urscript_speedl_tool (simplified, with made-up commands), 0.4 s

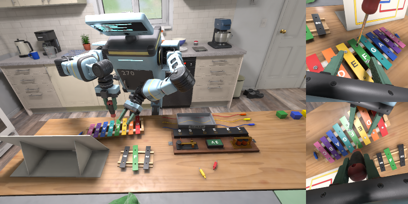R -240 433 659, 0 100 -2, 98 -1 -20, 32. L -200 565 706, -53 54 -65, -77 0 63, 60. Base. Camera 637, -3 53 85, 100 5 0

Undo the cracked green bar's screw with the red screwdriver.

right: speedl(in_tool([0.000, -0.003, -0.007, -0.03, -0.01, -1.15]), a=5)
right: rq_move(254)
left: speedl(in_tool([0.000, 0.000, 0.000, 0.00, 0.00, 0.00]), a=5)
left: rq_move(116)
set_base([0.000, 0.000, 0.000])
